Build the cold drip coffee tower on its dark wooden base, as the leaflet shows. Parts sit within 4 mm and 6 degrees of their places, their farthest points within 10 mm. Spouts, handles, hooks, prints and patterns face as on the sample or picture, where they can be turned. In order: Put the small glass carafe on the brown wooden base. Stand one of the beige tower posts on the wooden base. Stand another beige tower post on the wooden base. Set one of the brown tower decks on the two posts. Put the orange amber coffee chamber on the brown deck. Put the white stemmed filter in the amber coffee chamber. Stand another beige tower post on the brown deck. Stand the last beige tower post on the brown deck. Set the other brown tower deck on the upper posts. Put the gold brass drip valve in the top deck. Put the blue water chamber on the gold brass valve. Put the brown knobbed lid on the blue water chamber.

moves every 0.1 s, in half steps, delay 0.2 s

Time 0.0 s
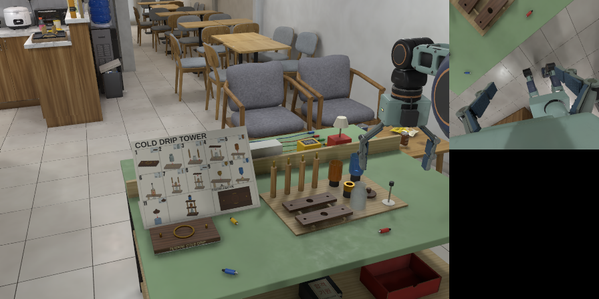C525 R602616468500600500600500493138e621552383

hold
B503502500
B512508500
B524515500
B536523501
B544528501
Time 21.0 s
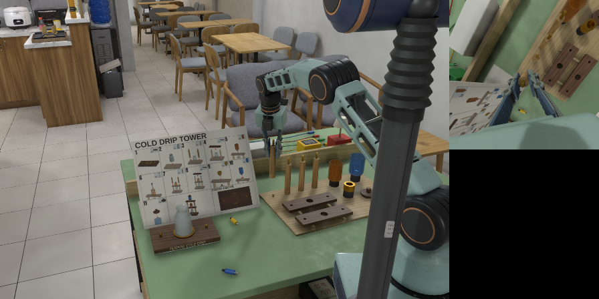C525 R539647574509597523592500462021e562563477

R432432455498482500500
R422446451498480500500
R417452448500478500500
R416462444500478500500
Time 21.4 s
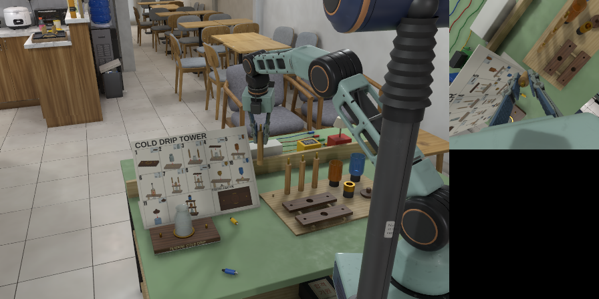C525 R524632564507597524597500474021e560557470

R414468444500478500500
R412476443500476500500
R412482443500476500500
R410488441498476500500
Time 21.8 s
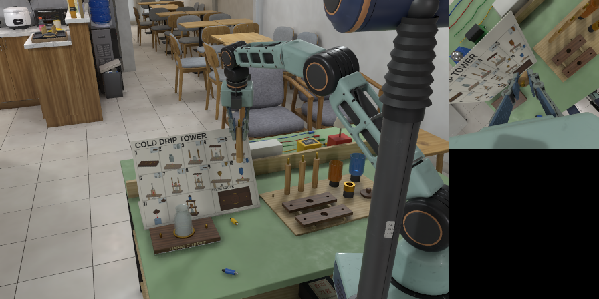C525 R505625552503597525600499492021e555555463

R410496441498476500500
R410504443500476502500
R410510441500476502500
R412516441500476500500
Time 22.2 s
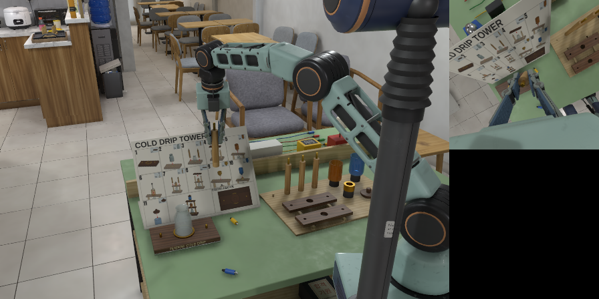C525 R486623539498597525599499510021e548557459

R410524441500478500500
R414534444500478500500
R417544446500478502500
R422556451500478502500
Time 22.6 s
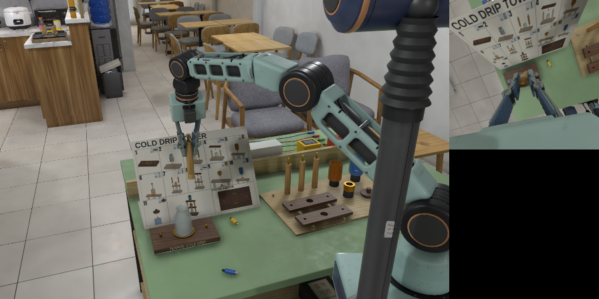C525 R466628526495597524596499527021e540563456

R432564455500482500500
R441578461500484500500
R452588468500486502500
R468592479500492502500
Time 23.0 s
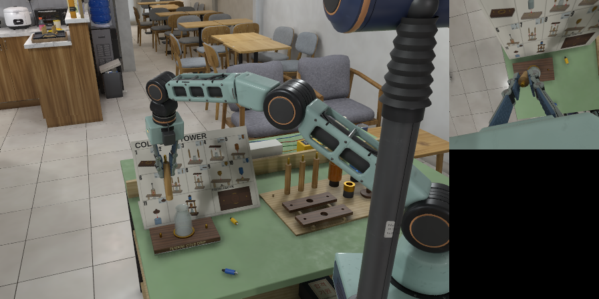C525 R451643516492597523591498541021e531572454

R480586488500494502500
R489568494
R496544497
R500520500
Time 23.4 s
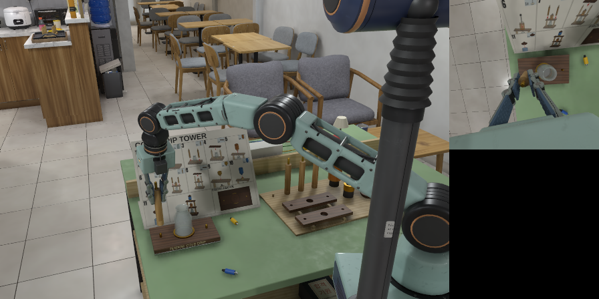C525 R445661513490597522589499545021e528579454

hold
hold
hold
hold
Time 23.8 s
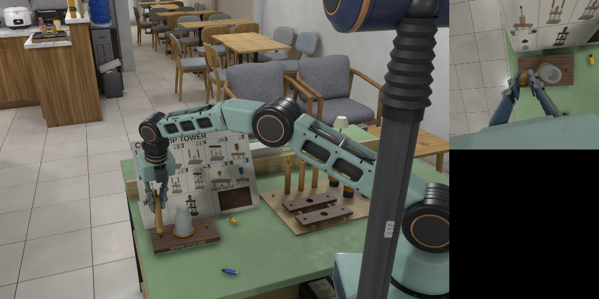C525 R445664513489597522589499545021e527579454

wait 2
R500502500
R500506500
R500510500
R500512502
R500512502
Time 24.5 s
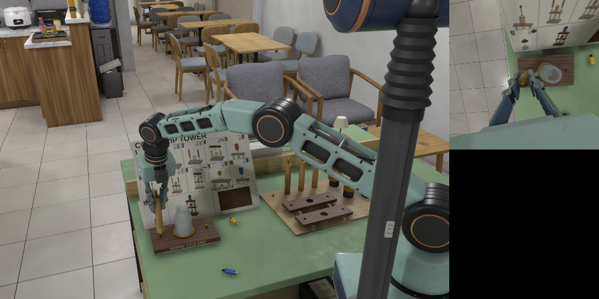C525 R445665513489597522589499545021e527580454

R500510500
R500510500
R500510500
R500516500
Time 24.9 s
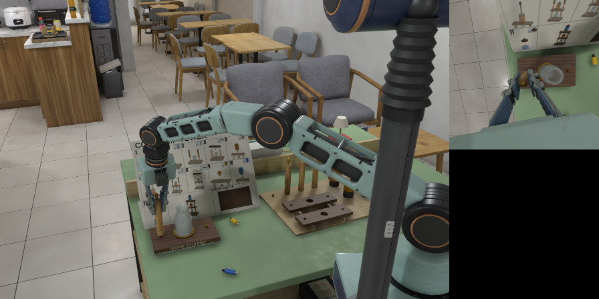C525 R445667513489597522589500545021e527581455

R500518500
R500520500
R500524498
R502528498
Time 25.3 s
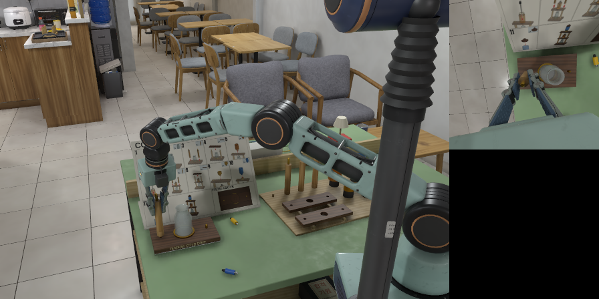C525 R445668513489597523589500545021e527581455

R502530498
R500500500
hold
hold
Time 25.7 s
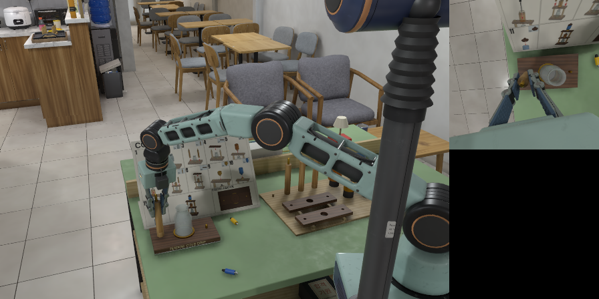C525 R445670513489597522589500545021e526582455

hold
hold
hold
R504494499
hold
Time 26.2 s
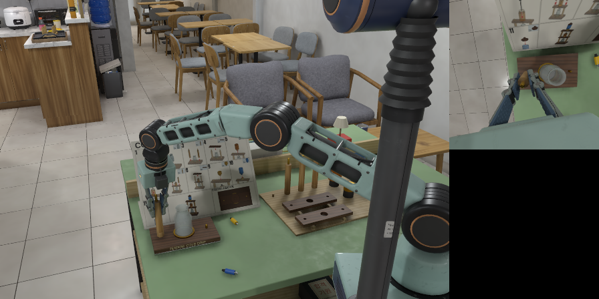C525 R445670513490597522589499545021e526582455

R504494499
hold
hold
R502494500500500498510
hold
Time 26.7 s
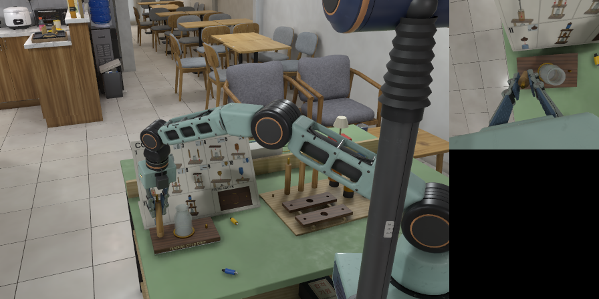C525 R445669513489597522589500545021e527581455

hold
R500504498500500500500
hold
hold
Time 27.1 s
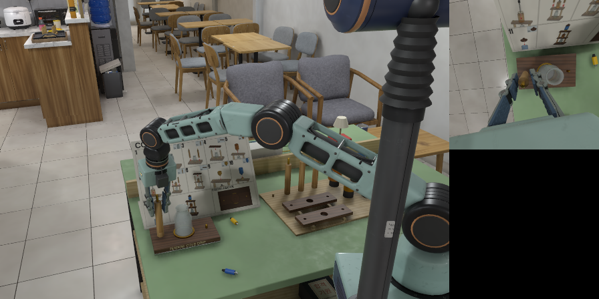C525 R446669513490597522589499545031e527581455

hold
R500488500
R500472500
R500458500
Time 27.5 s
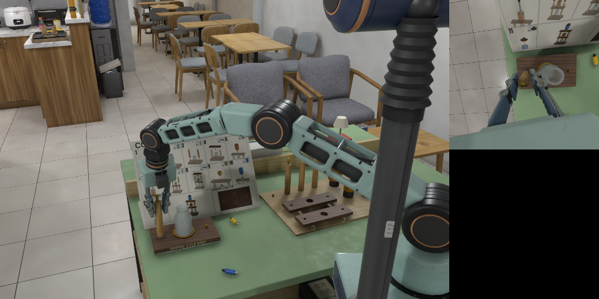C525 R446668513490597522589499545031e527580455

R500456502
R496464507
R496474511
R498488510
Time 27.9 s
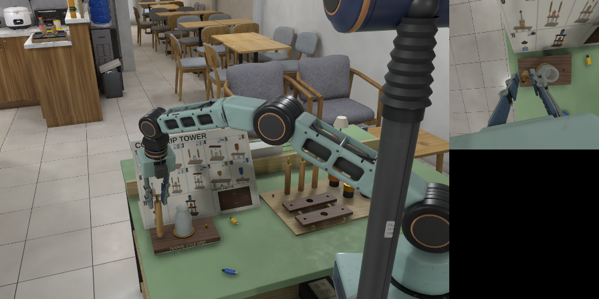C525 R445659514489597522589499545031e528579454

hold
R498500500
hold
hold
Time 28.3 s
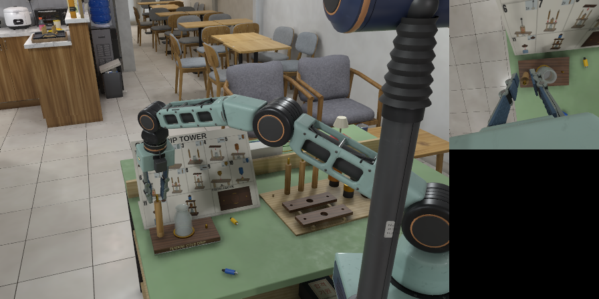C525 R445657515490597522589499545031e528580455

hold
R500500500500500500480
hold
hold
hold
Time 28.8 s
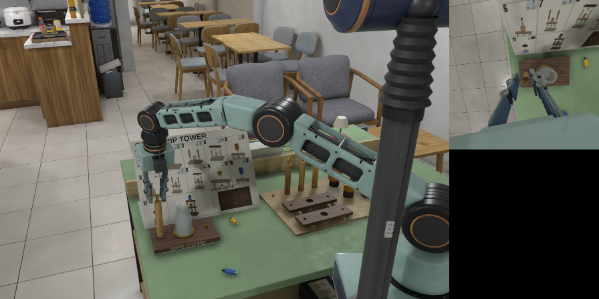C525 R445657515490597522589499545019e528580455

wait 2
R500506500
R500510500
R500514500
R500520500
R502524500
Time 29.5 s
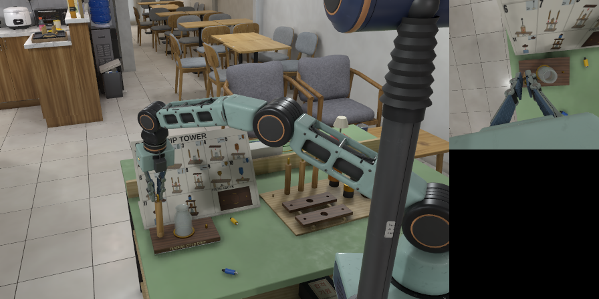C525 R445657515489597522589500545011e528580455

R502528498
R502532498
R502534498
R502536500
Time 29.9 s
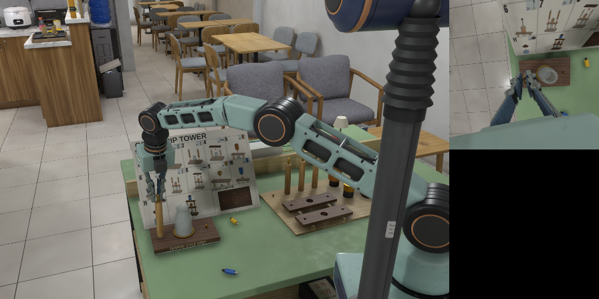C525 R445658515488597523589500545011e528580455

R502536500
R502542498
R502546498
R504552499
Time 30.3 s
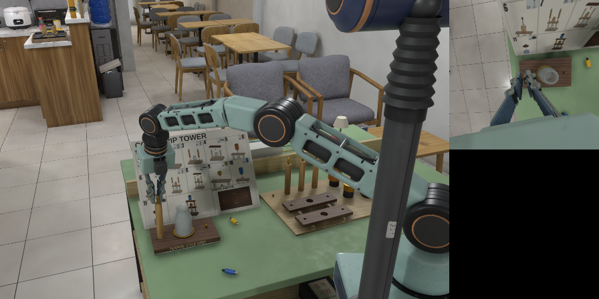C525 R445659515488597523589500545011e528580455

R504556499
R504560499
R495508503500500500500
hold
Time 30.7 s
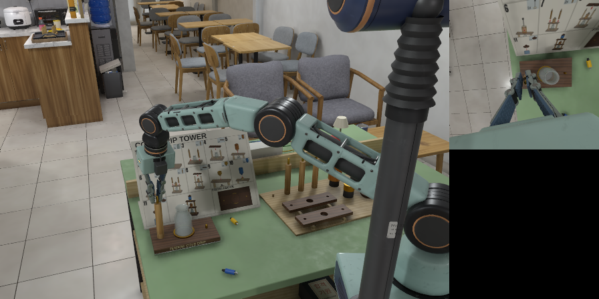C525 R444659515487596524589501545011e527580455

R497508504500500500500
hold
hold
hold
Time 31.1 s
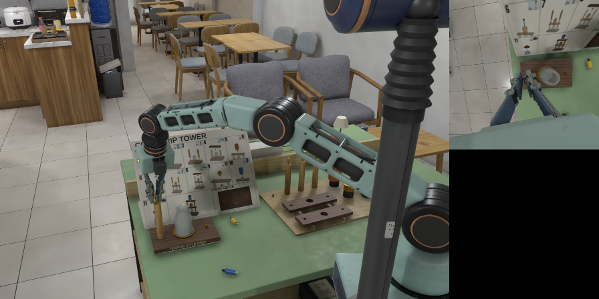C525 R444659515487596523589501545011e528579455

R500496500
R500484500500500498537
R498464502500500500500
R500454502
R500458502
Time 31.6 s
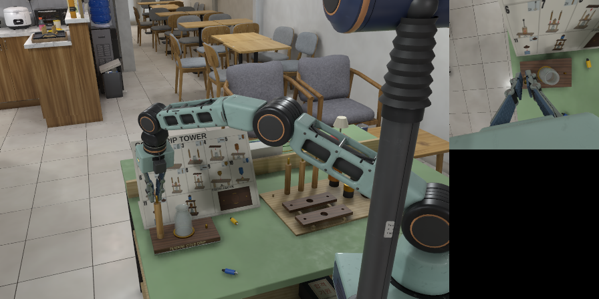C525 R444656515488596523589500545013e528579455

R500472500
hold
R500496500
hold
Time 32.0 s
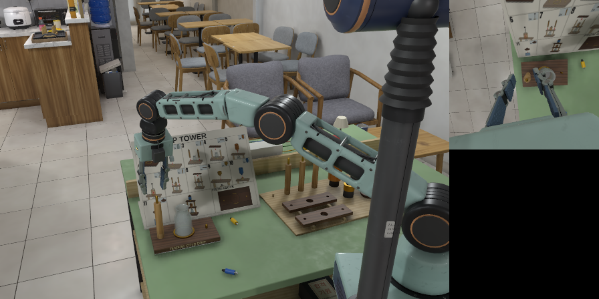C525 R444648515487596523589501545048e528578455

hold
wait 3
R513498507
R532494515500498500504
R558488528500496500500
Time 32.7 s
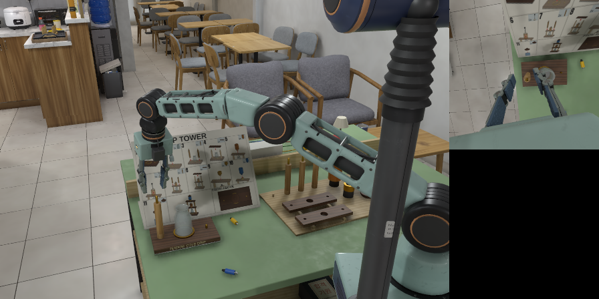C525 R444648515487596523589501545048e529577455

R576486538500494500500
R587486544500494500500
R593486546498492500500
R595488546498490498500
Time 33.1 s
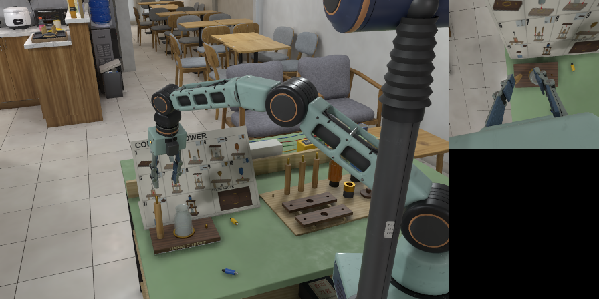C525 R457646522486596523588501548052e540564457

R594490548500490498500
R593492546500490500500
R594492548498490500500
R594492548498490498500
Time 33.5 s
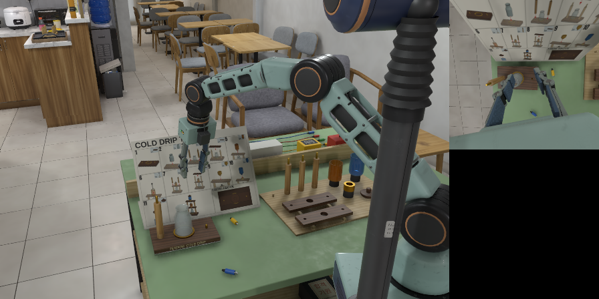C525 R478643532485596522584501555052e553554461

R594494548500488498500
R593494546500488500500
R594494548500490500500
R592498547500490498500
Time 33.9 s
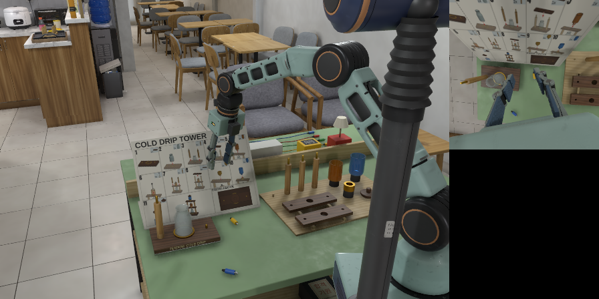C525 R499642543483596520579501562052e566549465

R592498547498488498500
R593498546498488500500
R594498548500488500500
R592498547500488498500
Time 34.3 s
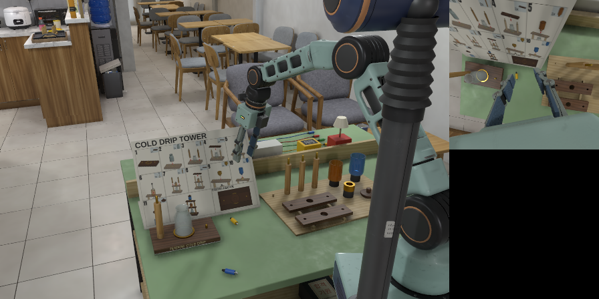C525 R519641553482597518573501568052e576548469

R592500547500488498500
R594504548500488500500
R592504547500488500500
R592506547500488498500
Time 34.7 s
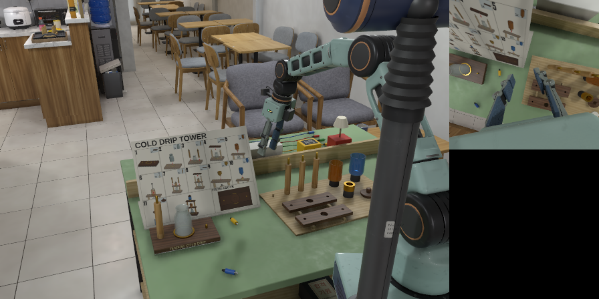C525 R540641564481597516566500575052e586550475

R594506548500488498500
R592510547500488500500
R592512547500488500500
R592518549500488498500
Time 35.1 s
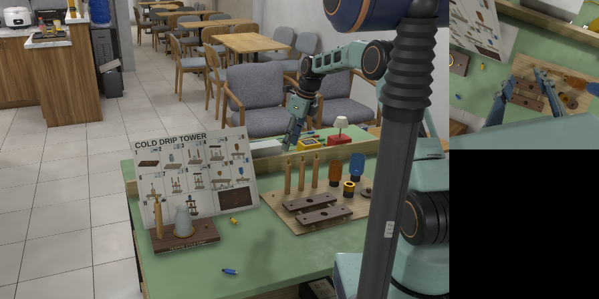C525 R561642574479597514558500581052e596556482

R590522549500488498500
R581532545500488500500
R568538538502490500500
R542538525502494498500
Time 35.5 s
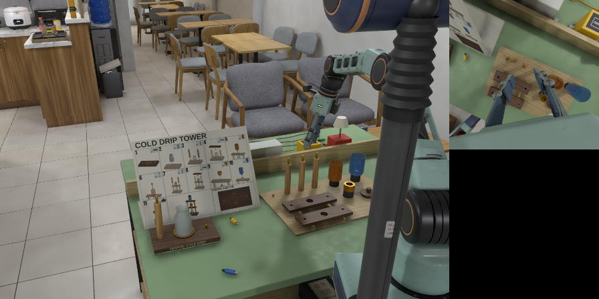C525 R581646585478597512550501586052e605568491

R520532514
R505518505
R502504502500500500500
R500498500
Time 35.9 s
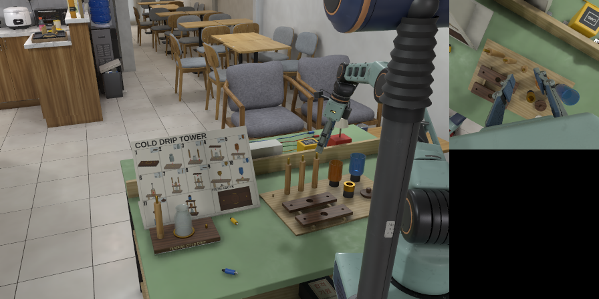C525 R588654589478597511547500588052e607575495

hold
hold
hold
hold
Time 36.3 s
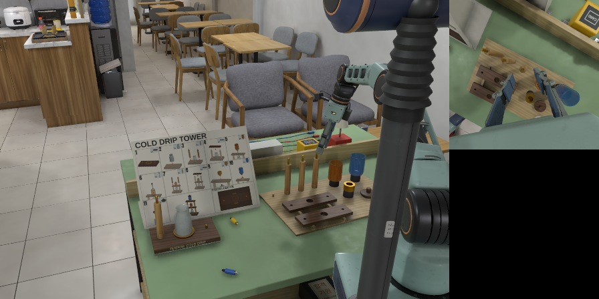C525 R589654589478597511547500589052e607575495

R496516501
R491534502
R487554505
R485562505
R485562505
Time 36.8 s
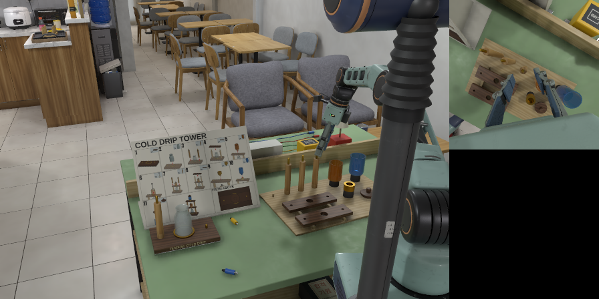C525 R587659590478597511547500589052e606578496

R487552505
R491540504
R495528503
R498514502
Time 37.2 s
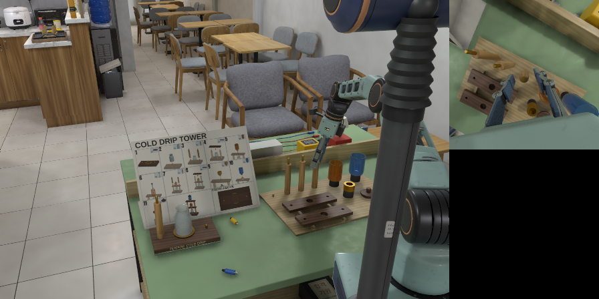C525 R584672591478597511546500589052e605583499

hold
hold
R500500500500500500460
hold
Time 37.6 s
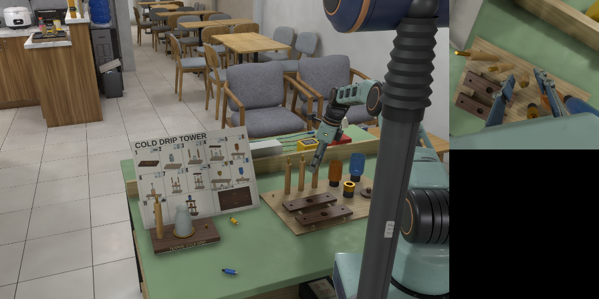C525 R584674591478597511547500589052e605584499

hold
hold
hold
hold
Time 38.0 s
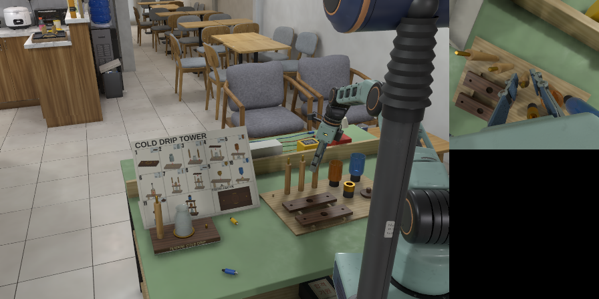C525 R584674591478597511547500589021e605584499

hold
hold
R500484500
R500466500
R500448500
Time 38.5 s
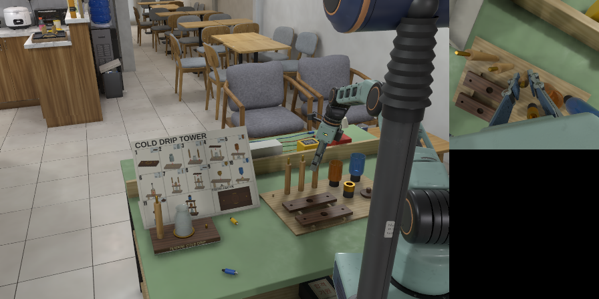C525 R584673591478597511547500589021e605584499

R500436500
R500420502
R500406500
R498400500
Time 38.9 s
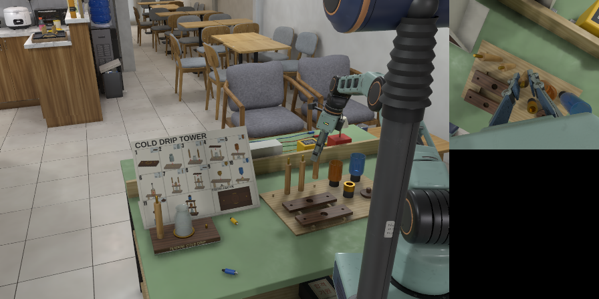C525 R584659592478597512547500588021e605579497

R495398497
R482410488
R466428477
R443446462
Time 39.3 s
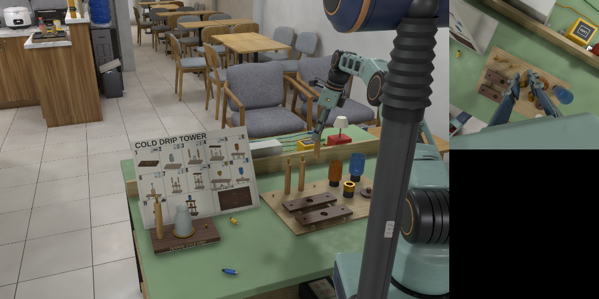C525 R582638590478597511547500588021e603574495

R425466450
R414482444
R414492442498502500500
R416502442
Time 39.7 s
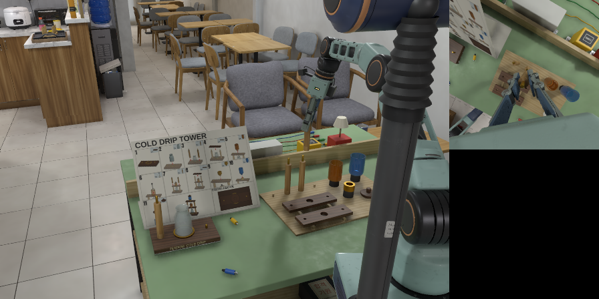C525 R567630580478597512547500588021e597561486

R416508442500500500500
R414512442500500500500
R416512444
R416516444
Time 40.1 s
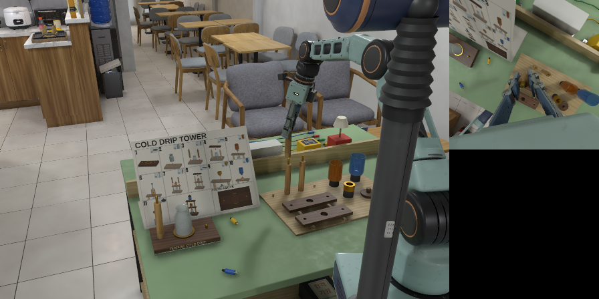C525 R548631567479597512548500588021e591551477

R416520444
R416522444500502500500
R416524444
R416526442e460492477
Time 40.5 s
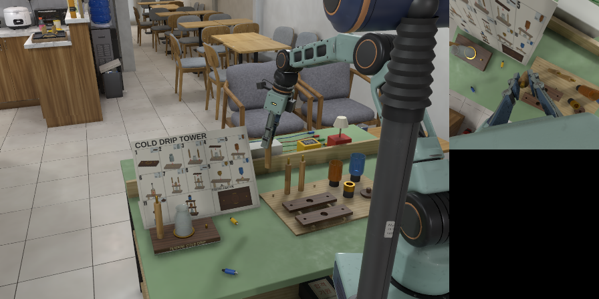C525 R529635555479597512548500588021e584548471

R417530444
R417530444
R419532447
R419536445500502502500
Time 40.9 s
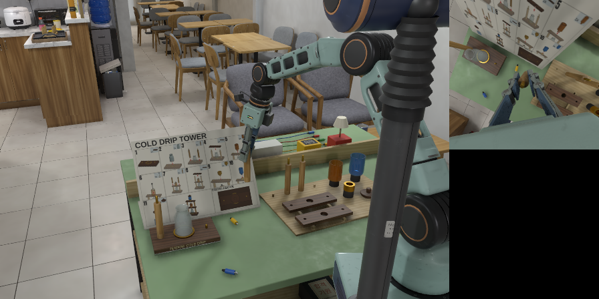C525 R511642543479597512549499587021e575547467

R421540447
R421544447
R425546450500500500500
R435552456
